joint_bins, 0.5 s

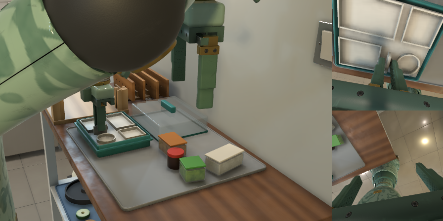R joints 137 33 -97 98 -99 123 -157, 440 -140 322, 0 0 -100, 0 -100 0, 110. L joints 56 80 -51 133 119 -111 -80, 350 340 59, -1 0 -100, 23 -97 0, 13. Torso joints 286. Base. Camera 265 -656 503, 24 89 -38, 97 -26 1

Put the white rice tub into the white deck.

128 128 128 128 128 128 128 255 167 90 123 108 169 74 176 62 128 128 128 128
